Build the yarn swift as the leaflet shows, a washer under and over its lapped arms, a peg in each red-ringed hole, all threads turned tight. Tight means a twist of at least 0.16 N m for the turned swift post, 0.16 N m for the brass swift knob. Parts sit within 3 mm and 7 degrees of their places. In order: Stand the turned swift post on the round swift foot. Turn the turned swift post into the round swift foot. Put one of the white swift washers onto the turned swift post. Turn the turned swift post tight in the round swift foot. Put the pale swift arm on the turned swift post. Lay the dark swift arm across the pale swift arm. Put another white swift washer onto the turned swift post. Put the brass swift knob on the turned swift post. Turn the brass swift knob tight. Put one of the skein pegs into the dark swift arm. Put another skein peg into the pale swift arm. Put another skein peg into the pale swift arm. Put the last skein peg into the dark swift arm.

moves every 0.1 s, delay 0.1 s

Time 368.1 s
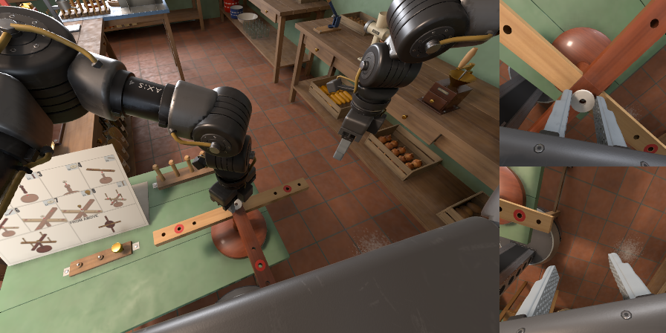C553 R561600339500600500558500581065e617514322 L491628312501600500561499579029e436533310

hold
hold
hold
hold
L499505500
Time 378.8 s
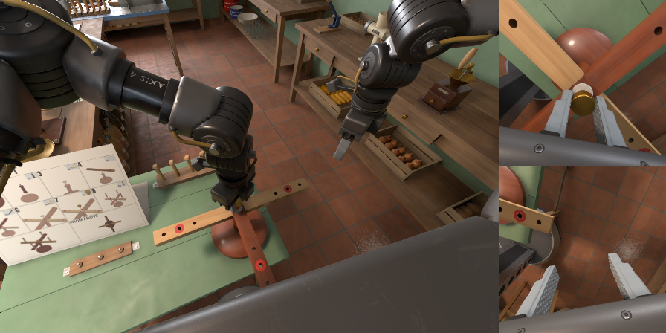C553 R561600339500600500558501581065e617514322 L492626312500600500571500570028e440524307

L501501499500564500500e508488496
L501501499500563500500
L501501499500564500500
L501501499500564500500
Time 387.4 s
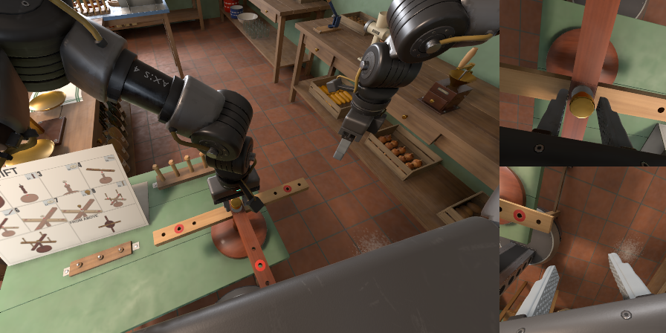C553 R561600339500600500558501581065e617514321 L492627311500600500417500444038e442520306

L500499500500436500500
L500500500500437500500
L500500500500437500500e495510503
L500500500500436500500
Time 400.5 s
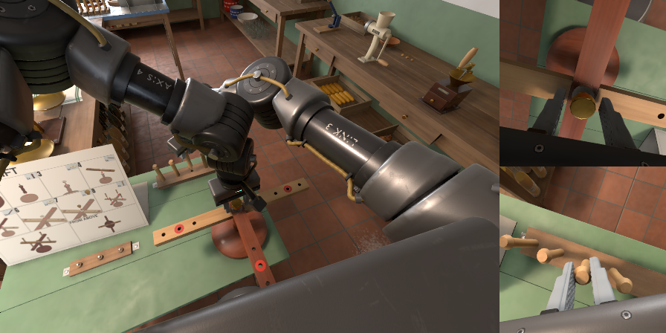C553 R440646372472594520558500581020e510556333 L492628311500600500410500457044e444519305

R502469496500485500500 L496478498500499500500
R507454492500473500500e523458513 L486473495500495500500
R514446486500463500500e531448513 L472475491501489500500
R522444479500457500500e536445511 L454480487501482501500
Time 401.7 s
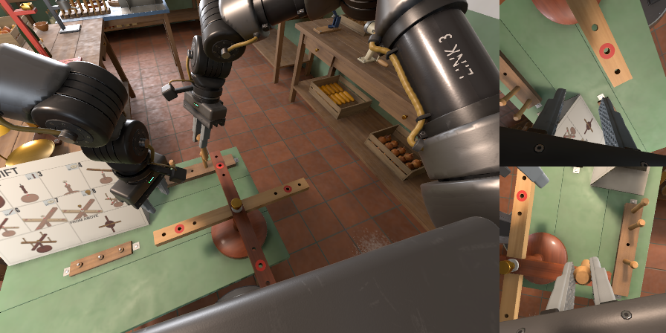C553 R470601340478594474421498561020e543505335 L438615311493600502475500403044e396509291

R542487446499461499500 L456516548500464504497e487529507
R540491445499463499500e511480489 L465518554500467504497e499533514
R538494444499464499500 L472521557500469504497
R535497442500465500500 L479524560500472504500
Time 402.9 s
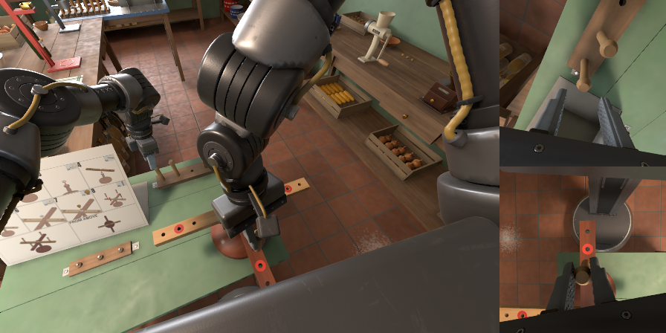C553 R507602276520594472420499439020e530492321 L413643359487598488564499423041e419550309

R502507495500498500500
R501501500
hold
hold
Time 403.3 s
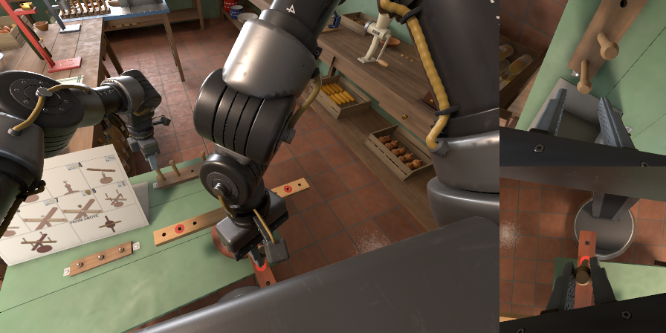C553 R508605273522594472423499437020e528493321 L413644359487598489563500422041e419550309

hold
hold
R499500500
L500500499
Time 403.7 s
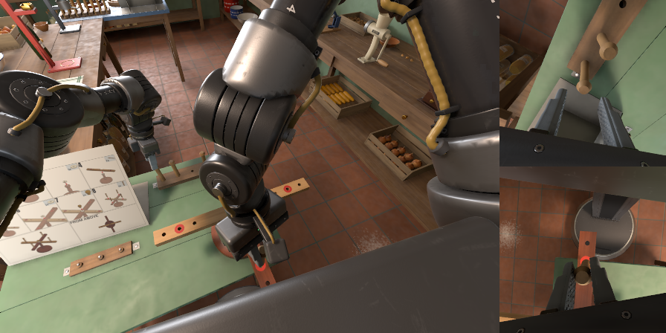C553 R508605273522594473423499437020e528493321 L413644360487599489563500422041e420550309

L500500499
hold
hold
R500508501
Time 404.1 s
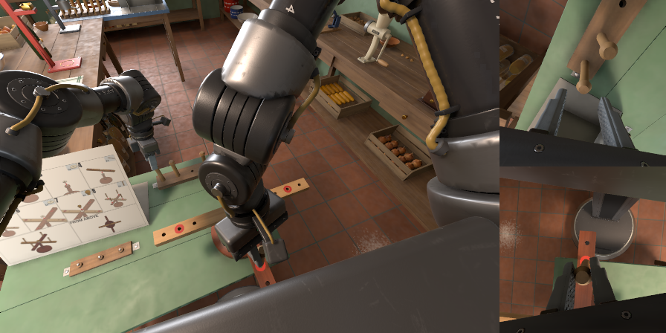C553 R508605273521594473423499437020e528493321 L413644359487599489563500422041e419550309

R500515503501500500500
R501515502
R501510499
R502507496
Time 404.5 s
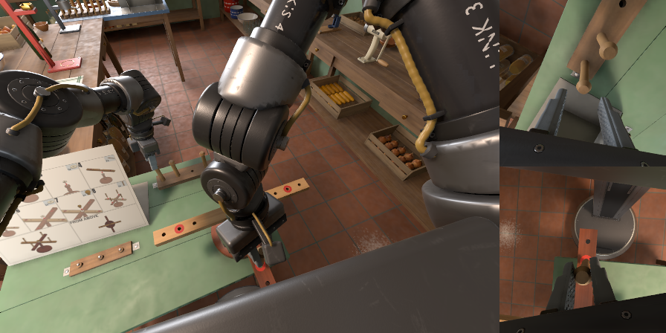C553 R508610274522594473423500437020e524498323 L413644359487598489563500422041e419550309

R502506496
R502505497e494502498
R500505499e495502499
R499505501
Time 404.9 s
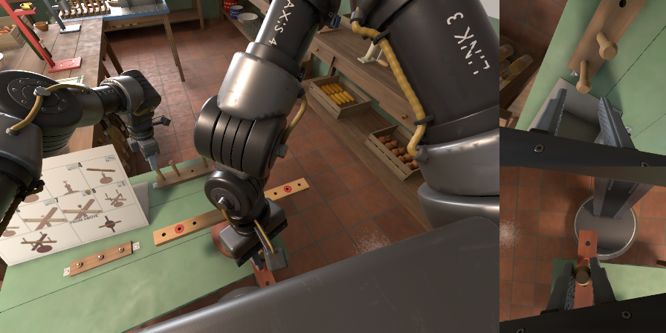C553 R509612273522594473423500437020e522499323 L413644359487598489563500422041e419550309

R499506502
R500506502
R501505500
R501503499
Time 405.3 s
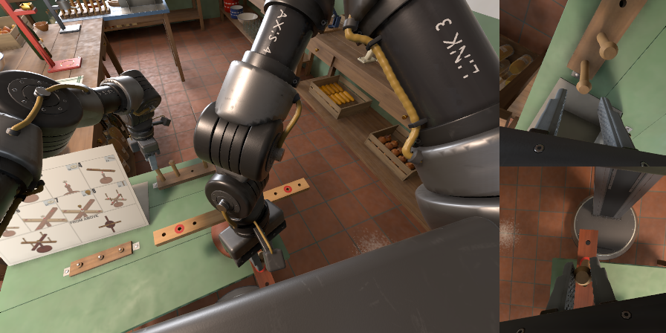C553 R509615273522594473423500437020e521501324 L413644359487598489563500422041e419550309

R500501499
hold
hold
R500500500500500500520
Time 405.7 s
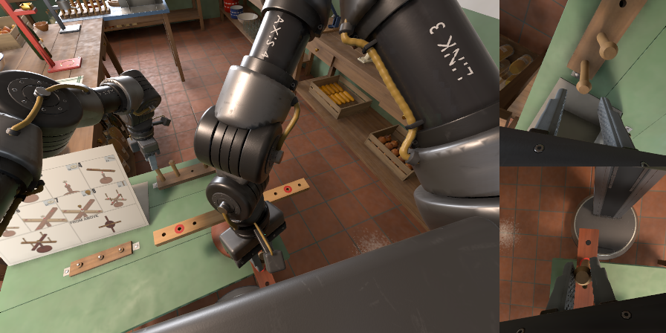C553 R509615273522594473423500437020e521502324 L413644359487599489563500422041e419550309

hold
hold
hold
hold
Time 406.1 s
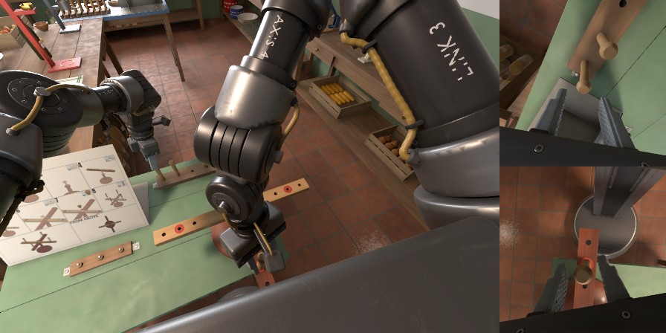C553 R509615273522594474423500437040e521502324 L413644359487599489563500422041e419550309

hold
R500496500
R500489499
R500484499
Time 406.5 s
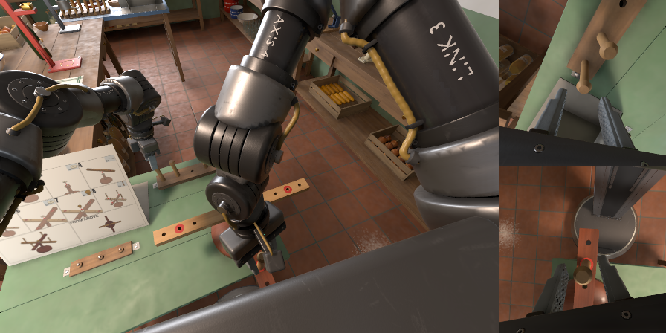C553 R509614273521594473423500437040e522500323 L413644359487598489563500422041e419550309

R501482499
R499484501500508500500
R496488505500522500500e525491505
R491493511500537500500e533496511
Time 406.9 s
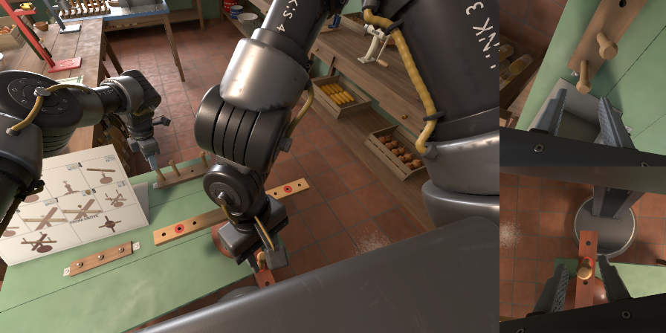C553 R508607273519594472418500443040e529495323 L413644359487599489563500422041e419550309

R487496519501547500500
R482497528501551500500
R478499535502552500500e535504514
R475502542502553500500e528505510
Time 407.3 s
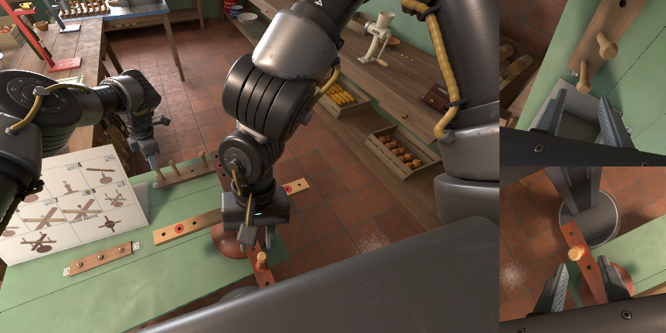C553 R502605282499595467400500504040e544496329 L413644359487598489563500422041e419550309

R471504549502553500500e521506509
R470506554501552500500e513509508
R470508558501550499500e505511509
R470509559501547499500e500516510
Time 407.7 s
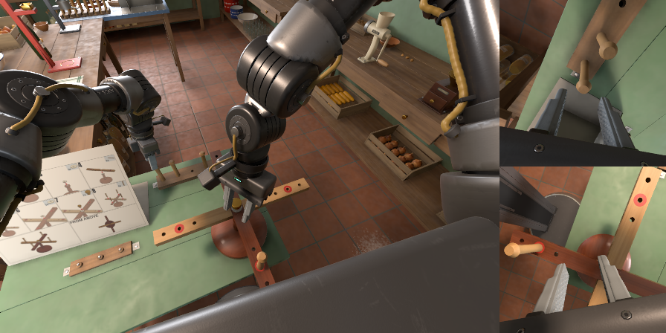C553 R490607302478595478429500570040e550499333 L413644359487599489563500422041e419550309

R470511559501545499500
R470512558501542499500
R470514559501540499500
R471515559501538499500
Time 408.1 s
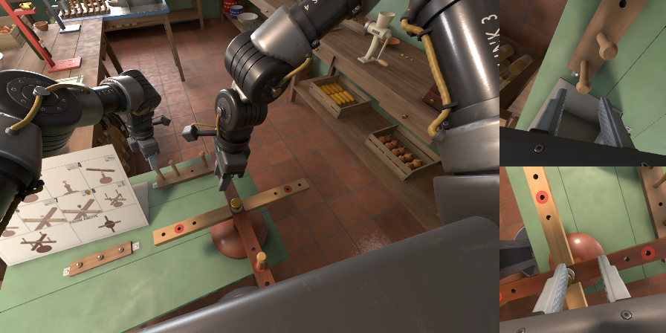C553 R478612326472596494483501599040e546507336 L413644359487598489563500422041e419550309

R472517557501536499500e477530509
R473519556501534499503e474533508
R473522555500533499500e468532504
R473524554500531499500
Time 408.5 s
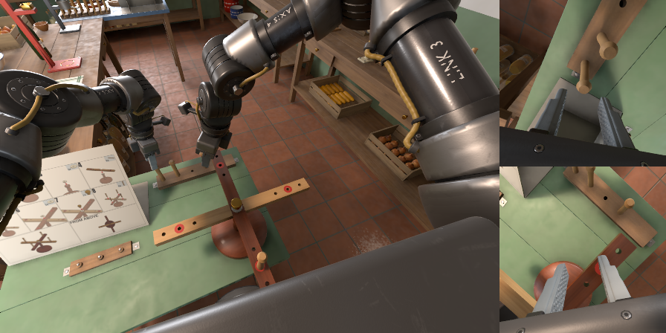C553 R467619349474596508533501595043e535519339 L413644359487599489563500422041e419550309

R474527552501530499500e465545501
R476532548501527499500
R479539543500524500500e465557495
R483540533500518500500e467552492
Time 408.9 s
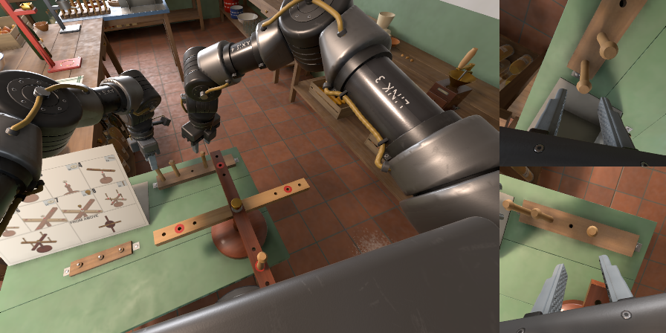C553 R457631370481597517567500574043e521539338 L413644359487599489563500422041e419550309

R490537519501511500500e477545492
R495525507e489531495
R498513500501501500500
hold
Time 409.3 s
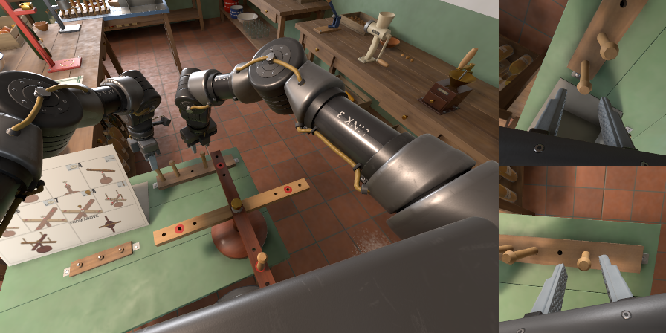C553 R454644377483597520577500564043e515553336 L413645359487599489563500422041e419551309

hold
hold
R499507501 L500507501500499500500e503512500
R499515501 L501515502e507521500
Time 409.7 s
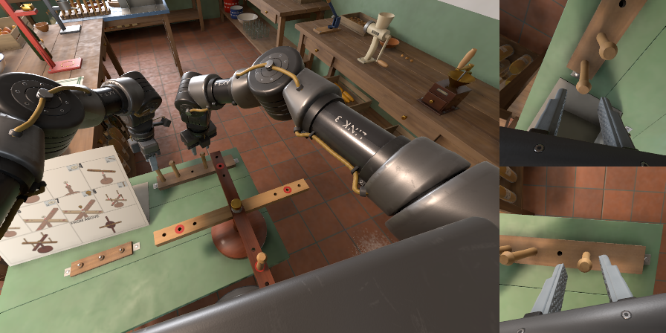C553 R453645377483597520577500564043e515554336 L413645359487599489563500422041e420552309

R499518500 L501518501e507520499
R500515500 L501515501e506515499
R500514500 L501514500e506513499
R501514499 L501514499e506512500
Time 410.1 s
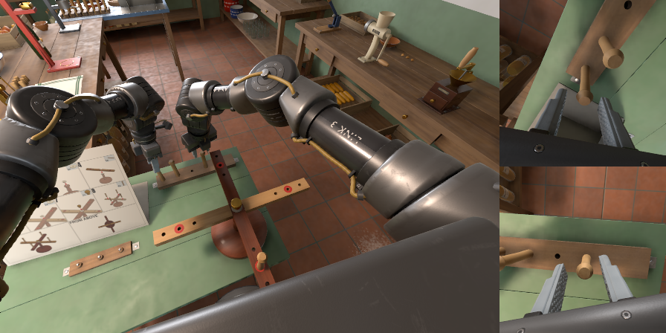C553 R453651377483597520577500564043e513558334 L414650360487598489564500423041e423558309

R500508500 L500509499e503508499
R500503500500500500468 L500504500501500500470
hold
R500500499
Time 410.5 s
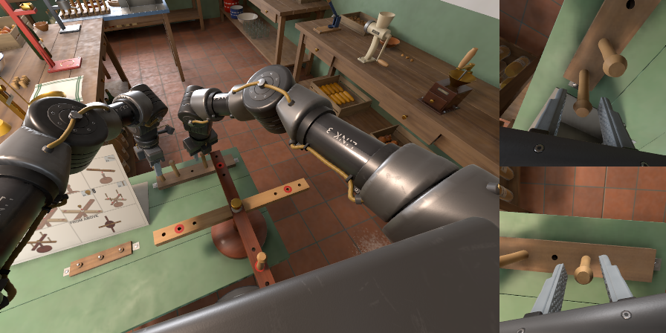C553 R453654377483597520577500564040e513560334 L414654360487599489564500423041e423561309

hold
hold
hold
R500498500 L499498500
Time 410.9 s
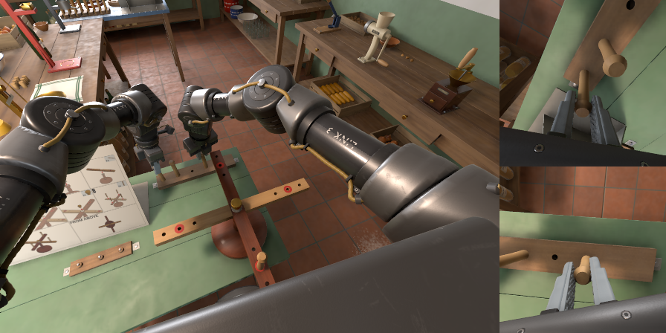C553 R453654377483597520577500564019e513560334 L414654360487599489564500423020e422560309

R500487500 L499487500
R501475500501499500500 L500475499
R509466498500497500500 L504467494
R519463496500494499500e528465516 L509465486499500500500
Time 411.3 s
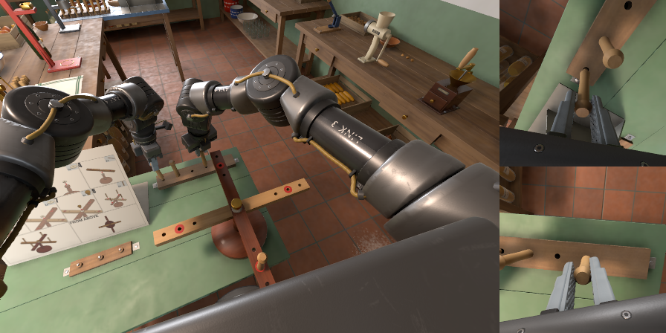C553 R454646377483596520576500565019e517554337 L414646359487599490564501423019e419553309

R534461493500489500500e546457520 L515462474
R547461488499484500500 L522460465e466456487
R556462483499481500500 L526461457e470455485
R557465479499479500500 L528464453e481454485
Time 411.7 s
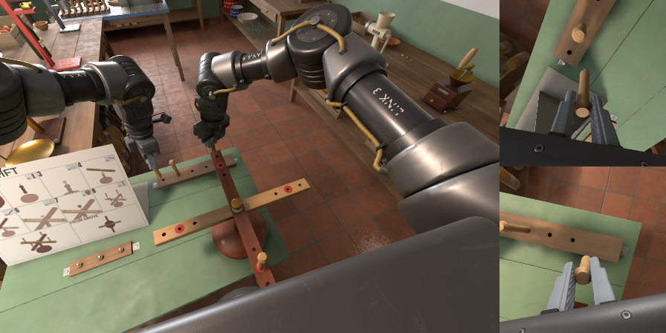C553 R471630373480596517562499578019e539536344 L422631347486599490564501423019e406536304

R558468475499478499500 L529467450e486461486
R556470471499478499500 L529470450e491463486
R554472466499478499500 L529473450e498466488
R553473462499477500500 L530474449e500469489
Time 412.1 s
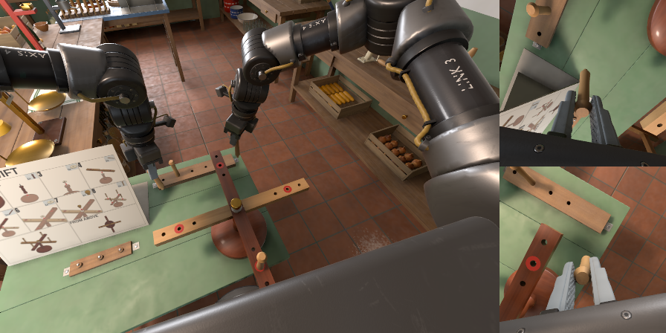C553 R493618362476596510536499593019e565523344 L433618327486599490563501423019e402520299

R552475458499477500500 L531475447e501476491
R550476454500477500500 L531476447e503478492
R547478450500477499500 L531478447
R542481449499478499500 L530481449
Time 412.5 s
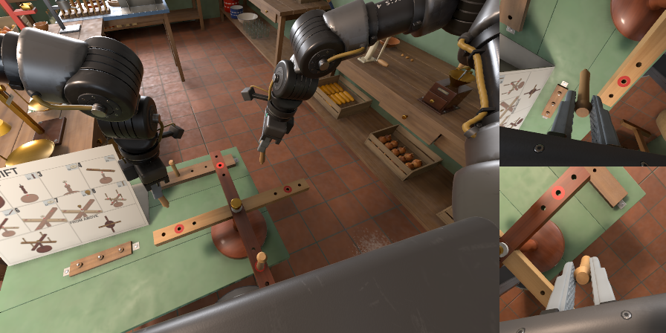C553 R513608345473596503505498600019e588515338 L446608307487599490564501423019e404511295

R534488455499481499500 L525488457
R526495463499485499500 L520494466
R515499478 L512499481
R506500491499496500500 L505500492
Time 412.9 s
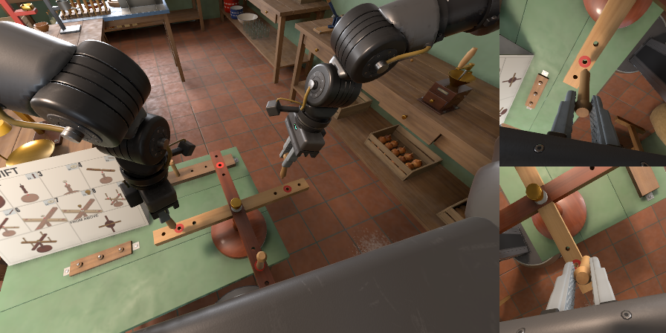C553 R524605330474597497485498599019e599514333 L454604293486599490564501423019e408507296

L500500498500500499500
hold
R500500499 L500500499
hold
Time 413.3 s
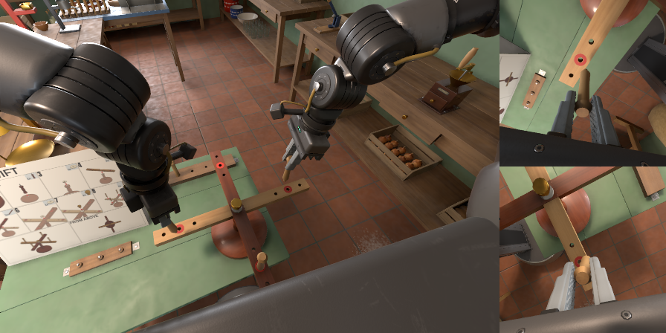C553 R525605330474596496483499599019e601514332 L454605292487599490564500423019e409507296

hold
hold
hold
L500500501
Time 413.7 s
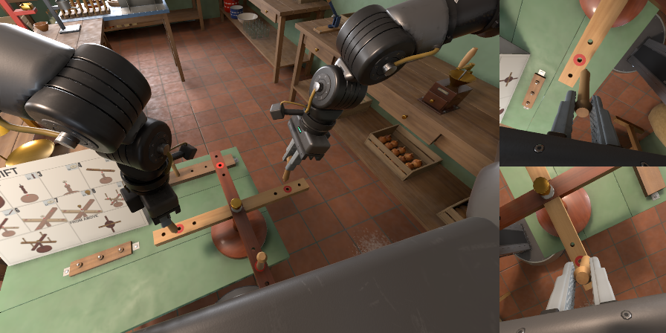C553 R525605330474596496483499599019e600514332 L454605292487599490564500423019e409508296

R500500500
hold
hold
L501507509
L501514516501500501500
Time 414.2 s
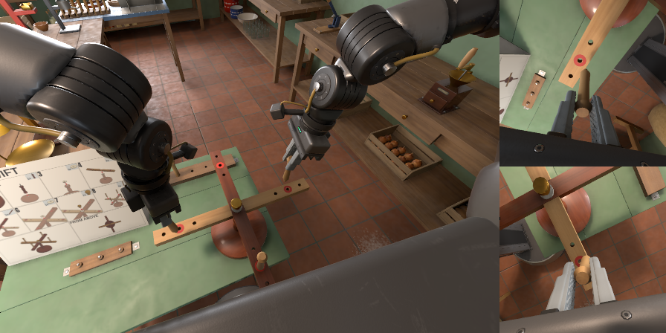C553 R525605330474596496483499599019e600514333 L455605293487599490564500423019e409508296

L500514513
L499509504
L498506498
R500499499 L498506496
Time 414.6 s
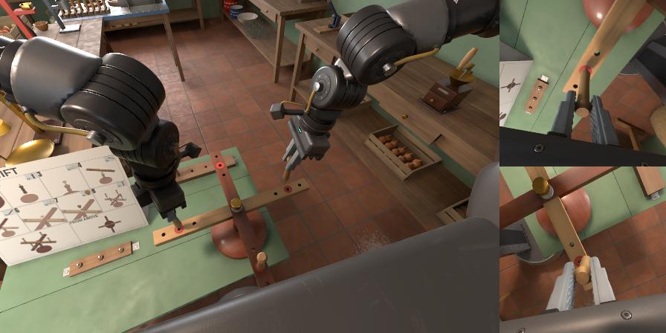C553 R525605330474596496483499599019e600514332 L455610297486599490564501423019e410512298

L498506498
L499505500
L501505501
L502505501
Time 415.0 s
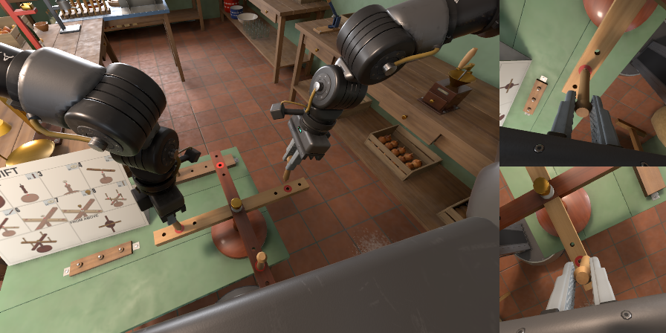C553 R525605330474596496483499599019e601514332 L454612296486599491564501423019e410514299

L501506500
L500506499e500502501
hold
hold
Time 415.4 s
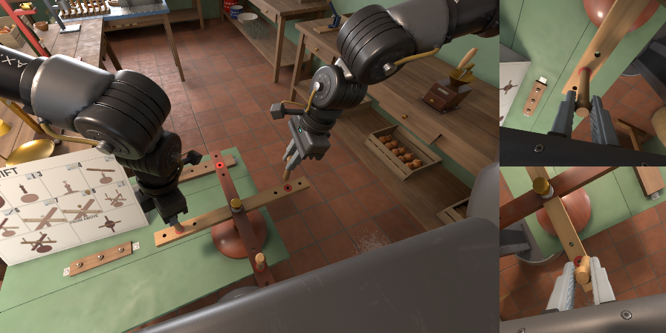C553 R525605330474596496483499599019e601514332 L454614296486599490564501423019e411515300

hold
L500500500
hold
hold
